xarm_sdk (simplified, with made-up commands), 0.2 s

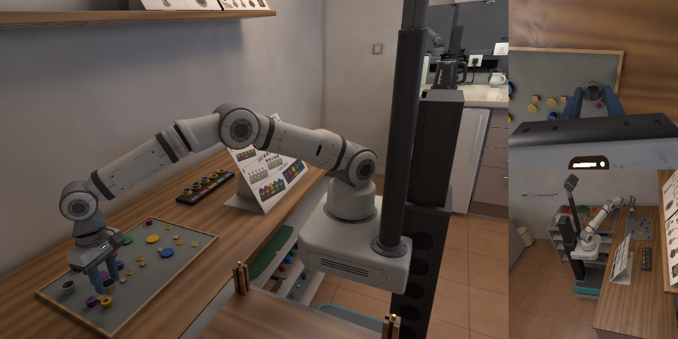R 495 571 98, 0 0 -100, -11 99 0, 35. Base. Camera -135 900 625, 47 -79 -40, -87 -48 -8
arm.set_servo_cartesian([494.6, 571.3, 97.8, 179.8, -0.1, -173.7])
arm.set_gripper_position(269)
base.move(0.0, 0.0, 0.0)

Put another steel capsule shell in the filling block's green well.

arm.set_servo_cartesian([514.5, 518.0, 103.5, 180.0, -0.2, -173.8])
arm.set_gripper_position(224)
